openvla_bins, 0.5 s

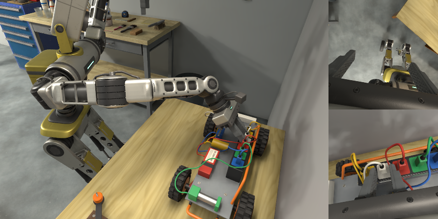R 263 85 714, 63 76 16, -47 54 -70, 26. L -87 -463 985, 0 79 61, -7 61 -79, 110. Base. Camera 669, 0 -79 -61

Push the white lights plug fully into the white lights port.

119 116 126 128 126 131 60 128 128 128 128 128 128 255 128 128 128
